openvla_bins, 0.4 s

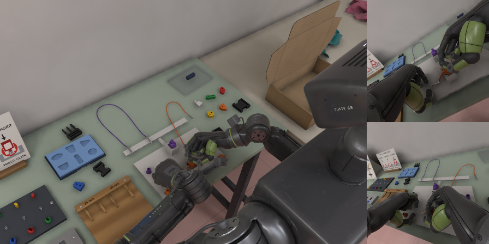R 19 120 1044, -58 81 2, -64 -48 60, 0, tips 18 41 105, 20 51 107, 6 45 63, -10 43 56, -22 42 51. L -31 175 1047, -3 52 85, 62 68 -40, 7, tips 18 -31 107, 18 -63 108, 6 -43 73, -10 -40 63, -22 -39 56. Base. Camera 901, 8 -67 -74

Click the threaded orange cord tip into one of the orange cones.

128 128 128 128 128 128 0 128 128 128 128 128 128 128 128 128 128 128 128 128 128 128 132 121 124 134 135 122 20 128 128 128 127 128 128 128 128 128 128 128 130 128 128 130 128 128 128
